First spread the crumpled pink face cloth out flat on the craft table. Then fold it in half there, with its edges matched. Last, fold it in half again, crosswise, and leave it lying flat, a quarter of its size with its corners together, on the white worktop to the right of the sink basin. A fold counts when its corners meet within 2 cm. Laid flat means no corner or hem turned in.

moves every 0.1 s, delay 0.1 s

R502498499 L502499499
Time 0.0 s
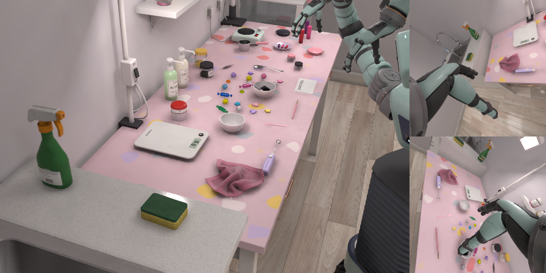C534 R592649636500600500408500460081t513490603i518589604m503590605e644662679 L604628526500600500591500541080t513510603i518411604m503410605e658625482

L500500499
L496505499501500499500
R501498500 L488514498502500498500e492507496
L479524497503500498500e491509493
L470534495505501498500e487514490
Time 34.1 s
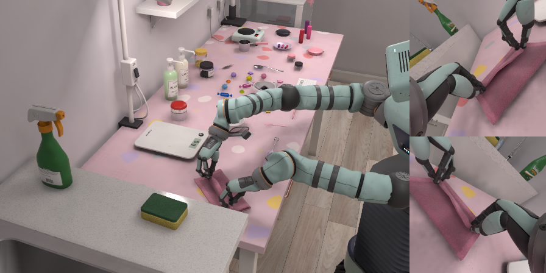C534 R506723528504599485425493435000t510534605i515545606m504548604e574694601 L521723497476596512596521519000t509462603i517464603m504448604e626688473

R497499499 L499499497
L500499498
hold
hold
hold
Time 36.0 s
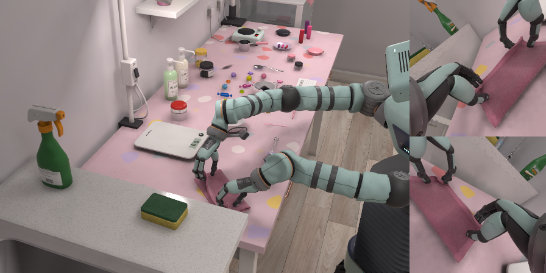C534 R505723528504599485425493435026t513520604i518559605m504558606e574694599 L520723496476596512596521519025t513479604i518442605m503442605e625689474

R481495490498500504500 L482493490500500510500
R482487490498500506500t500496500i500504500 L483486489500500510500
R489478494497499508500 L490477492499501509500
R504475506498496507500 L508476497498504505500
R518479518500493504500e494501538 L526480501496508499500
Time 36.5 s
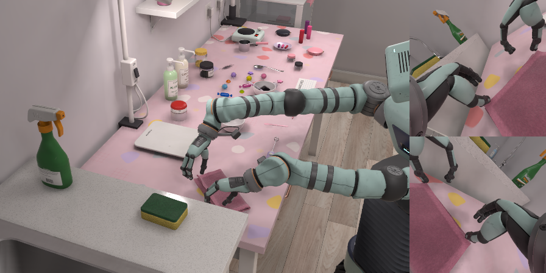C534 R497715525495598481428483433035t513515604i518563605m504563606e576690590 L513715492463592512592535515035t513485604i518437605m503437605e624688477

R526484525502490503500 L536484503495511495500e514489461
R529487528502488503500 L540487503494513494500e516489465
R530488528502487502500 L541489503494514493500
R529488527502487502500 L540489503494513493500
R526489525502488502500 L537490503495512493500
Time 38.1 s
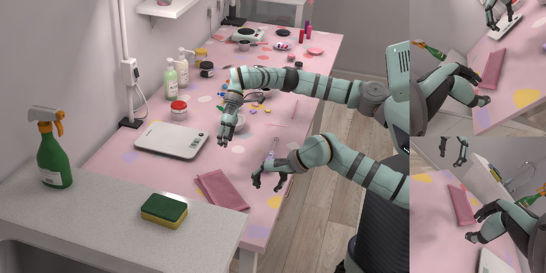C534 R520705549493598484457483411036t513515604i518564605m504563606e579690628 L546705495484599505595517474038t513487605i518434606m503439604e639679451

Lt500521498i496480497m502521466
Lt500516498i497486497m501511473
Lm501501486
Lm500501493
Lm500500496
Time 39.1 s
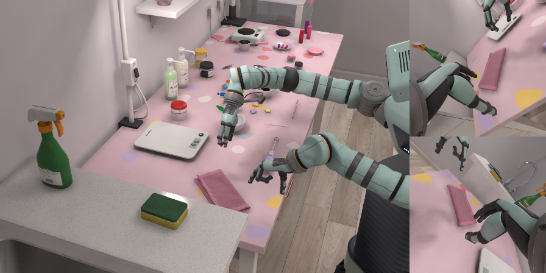C534 R520705549493598484457483411036t513515604i518564605m504563606e579690628 L544706496482598502594517469051t513504604i512418605m505463563e638679453

L479510517483517509500t500499500i500501500m500501500
L479510518483518510500t500490500i500509500m500500499
L479509518483519510500t501483499i501517499m500500497
L479509517483519510500t500505499i500495499m500500501
L479510517483518510500t500510499m500500502
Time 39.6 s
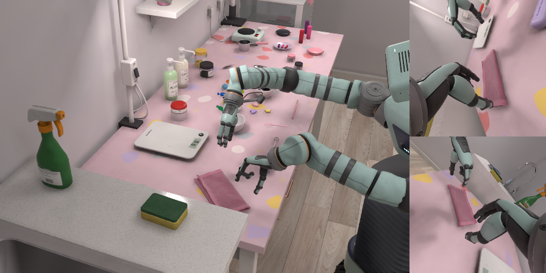C534 R520705549493598484458483411036t513515604i518564605m504563606e579690627 L530712505461590479572515432025t513487606i513436606m505463560e628687468

L481510516484517510500
L483510515485516509500
L487512511488513507500
L491514508491509506500
L495516505494506504500
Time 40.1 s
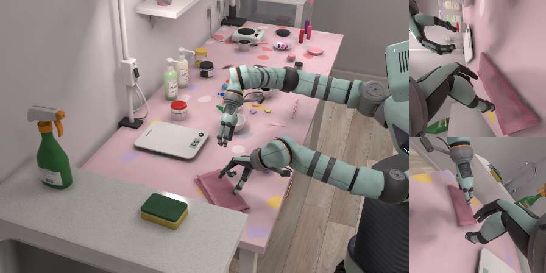C534 R520705549493598484458483411036t513515604i518564605m504563606e579690627 L519719513441576471547502412045t513500605i513421605m505463563e623692482

L499516503497504502500
L502514501
L503511500500500501500
L504506500t500499500
L503504499i501500500
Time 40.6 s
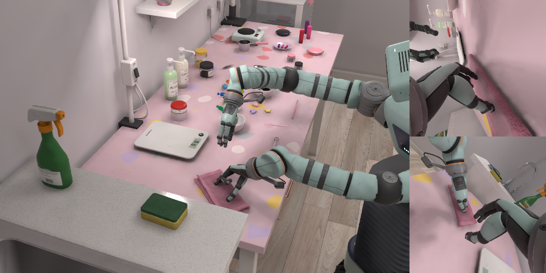C534 R520705549493598484458482411036t513515604i518564605m504563606e579690627 L517726514437572470543500410046t510501605i511422605m505463563e623697484

hold
Lt505499500i503500500
Lt504498500i502503500
Lt503495500i502506500
Li502507501
Lt504494501i502508501
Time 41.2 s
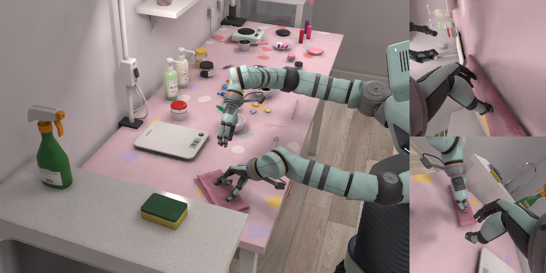C534 R520705549493598484458483411036t513515604i518564605m504563606e578690627 L517727514437572471543500409043t509499604i510423604m505463563e622697484

Lt504494501i502508501
hold
Li502507501
hold
hold
hold
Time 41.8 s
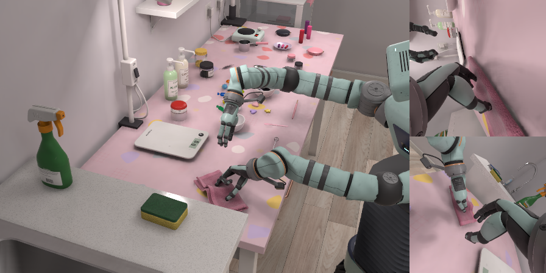C534 R520705549493598484458483411036t513515604i518564605m504563606e578690627 L517727515437572471542500409039t509497604i510427605m505463563e622697484

Lt504501500
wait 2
Lt504495500i503505500
Lt504483500i503516499m500500498
Lt505473497i504526496m500500497
Lt505471495i505529494
Lt505476493i504525492m500500497
R501499499 Lt504482494i503518493m500500497
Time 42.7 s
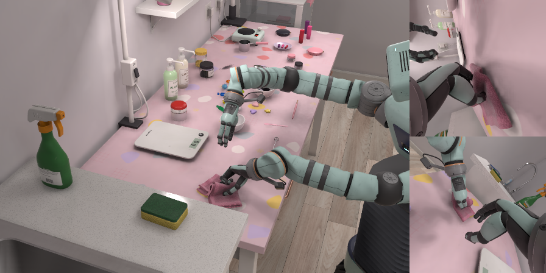C534 R520705549493598484458482411036t513515604i518564605m504563606e578690627 L517726514437572471543500409001t511471601i514451602m505463559e622697484

Li503515495
Lt504485495i503516495m500500497
Lt504484494i503517493
Lt502483493i501518492m500500498
Lt502481493i501518492m500500498
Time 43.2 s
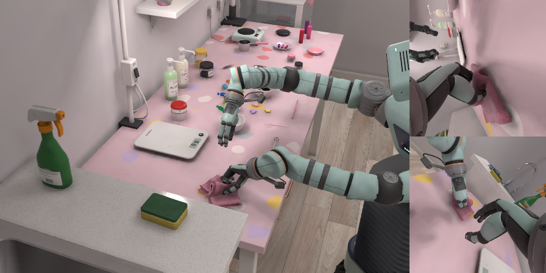C534 R520705549493598484458482411036t513515604i518564605m504563606e578690627 L517726514437572471543500410000t512470602i515452603m505463555e622697484

Li503519492m500499498
L502500498t503481492
L503488498t503480492i503520491m500499499
L505473497t504479491i504521490e500484498
L509462498t504478491
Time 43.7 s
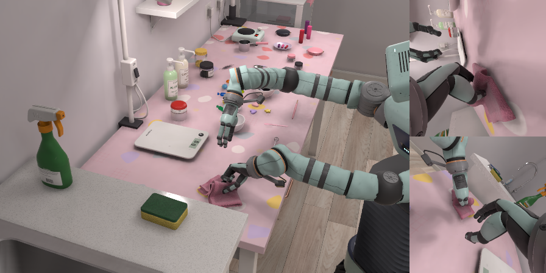C534 R520706549493598484458483411036t513515604i518564605m504563606e578690627 L517723514438573471543500409000t512471603i514453604m505462553e622696484

L513459499i504521490
L514463499
L513468498t504477490i504522489
L511474498
L509479499i504522489
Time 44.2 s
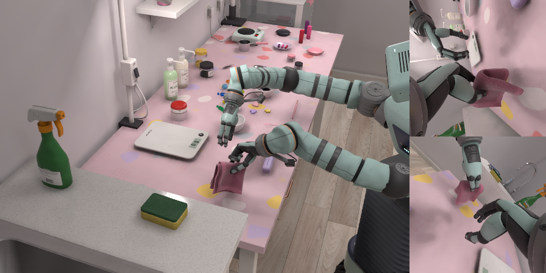C534 R520705549493598484458483411036t513515604i518564605m504563606e579690627 L523703513438572471543500410000t512471603i514453604m505462553e625684477

L506488499
Lt504476490
Li504523488
hold
Lt504475489
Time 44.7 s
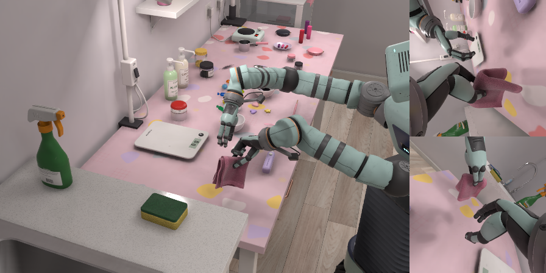C534 R520705549493598484458483411036t513515604i518564605m504563606e579690627 L524700513438572470543500410000t512471604i514453604m505462553e625682477

hold
Li504524488
hold
hold
Li505524487
hold
Lt504474488
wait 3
L506486487505496500500
L510474474511492501500
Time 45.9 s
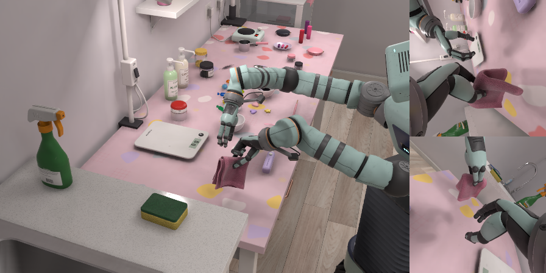C534 R520705549493598484458483411036t513515604i518564605m504563606e579690627 L524700513438572471543500410000t511471604i514454605m505462553e625682477

L512467467514490501500
L512465464515489500500e512488478
L512463464515489500500t505474489
L512464465515488501500
L510466464515488502500
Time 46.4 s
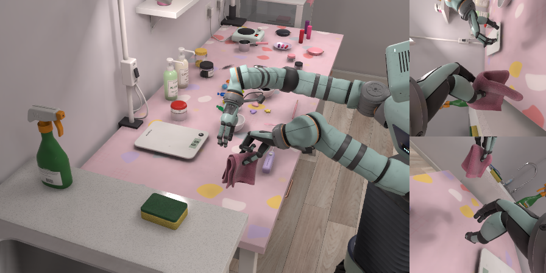C534 R520705549493598484458483411036t513515604i518564605m504563606e579690628 L529683496442578478559522422000t510470604i514454605m505462553e632676463

L507468464515488505500
L500474467514488510500i505525487
L493481470512487515500
L488486470511486518500
L485488470510486519500t507474488
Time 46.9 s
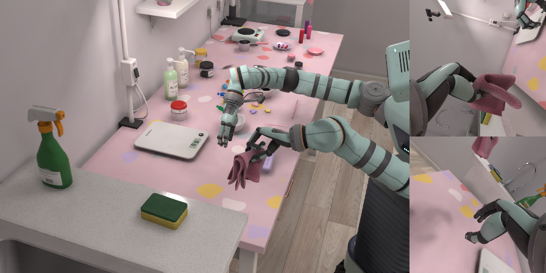C534 R520705549493598484458483411036t513515604i518564605m504563606e579690627 L529668477434574485569550447000t509470604i514453605m505462553e639674453

L484490470510486520500i505526486
L484494470509488519500
L483500470507491516500
L483505469505493513500
L485508472504495510500
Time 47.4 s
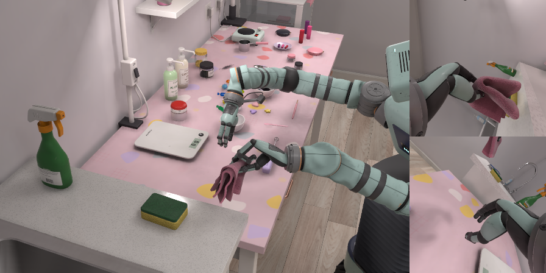C534 R520705549493598484458483411036t513515604i518564605m504563606e579690627 L518664458416550479554580475000t507469603i514454605m505462553e636685453

L488507476503496508500
L491505480502496507500
L494504485502497505500
L498502493
L503499499
